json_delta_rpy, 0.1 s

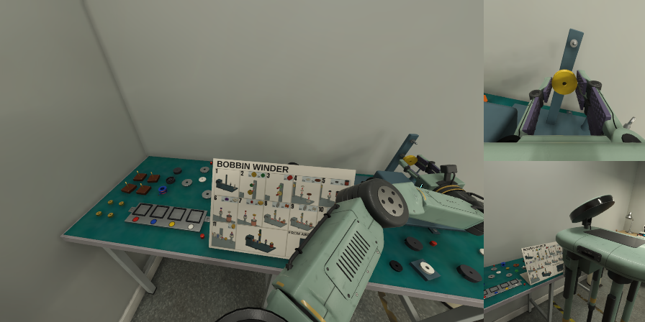R 830 -567 186, 100 0 1, 0 -97 25, 42. Base. Camera 243 12 555, 80 11 -58, 14 -99 0

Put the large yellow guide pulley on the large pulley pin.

{"arm": {"position": {"x": 3.3, "y": -0.3, "z": 0.0}, "grip": 0.28}}
